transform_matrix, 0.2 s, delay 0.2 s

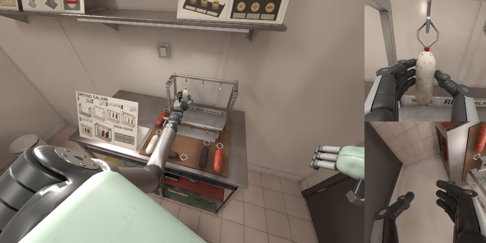R 526 -234 1197, 49 -1 -87, 1 100 -1, 45, tips 0 -32 145, 23 31 146, 0 31 147, -23 31 146. L 789 447 1027, 96 30 1, 30 -96 -1, 35, tips 0 27 144, 23 -26 146, 0 -26 146, -23 -26 146. Base. Camera 124 43 1587, 58 37 -72, 54 -84 0
right matrix: -0.871 0.008 0.492 0.526 0.004 1.000 -0.010 -0.234 -0.492 -0.007 -0.871 1.197; gripper: 0.045; thumb: 0.000 -0.032 0.145; index: 0.023 0.031 0.146; middle: 0.000 0.031 0.147; ring: -0.023 0.031 0.146
left matrix: -0.002 0.296 0.955 0.789 -0.012 -0.955 0.296 0.447 1.000 -0.011 0.006 1.027; gripper: 0.035; thumb: 0.000 0.027 0.144; index: 0.023 -0.026 0.146; middle: 0.000 -0.026 0.146; ring: -0.023 -0.026 0.146
base: 0.000 0.000 0.000

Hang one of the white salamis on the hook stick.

right matrix: -0.871 0.008 0.491 0.526 0.004 1.000 -0.010 -0.234 -0.491 -0.007 -0.871 1.197; gripper: 0.046; thumb: 0.000 -0.032 0.144; middle: 0.000 0.031 0.146
left matrix: -0.014 0.296 0.955 0.793 -0.023 -0.955 0.296 0.449 1.000 -0.018 0.020 1.020; gripper: 0.020; thumb: 0.000 0.010 0.139; index: 0.023 -0.016 0.144; middle: 0.000 -0.016 0.143; ring: -0.023 -0.015 0.143
